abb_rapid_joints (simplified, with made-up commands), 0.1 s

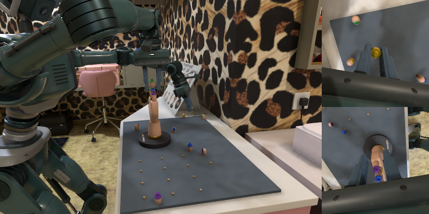R joints 113 35 -96 102 -70 93 -23, 432 -122 250, 1 0 -100, -100 1 -1, 29. L joints 90 26 -101 68 86 -59 20, 643 135 83, 35 -15 -93, -41 -91 -1, 16. Torso joints 377. Base. Camera 355 -815 386, 14 95 -29, 99 -16 -3
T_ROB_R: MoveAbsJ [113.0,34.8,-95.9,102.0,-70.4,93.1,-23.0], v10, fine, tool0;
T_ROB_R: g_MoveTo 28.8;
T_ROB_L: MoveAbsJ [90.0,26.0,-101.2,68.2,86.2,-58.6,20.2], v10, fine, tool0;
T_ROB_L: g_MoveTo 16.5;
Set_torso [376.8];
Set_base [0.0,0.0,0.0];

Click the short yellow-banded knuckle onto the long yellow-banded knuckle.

T_ROB_R: MoveAbsJ [110.0,43.9,-97.9,107.9,-74.7,91.5,-26.5], v400, fine, tool0;
T_ROB_L: MoveAbsJ [93.3,29.1,-98.3,77.8,89.5,-62.9,12.8], v400, fine, tool0;
T_ROB_L: g_MoveTo 0.0;
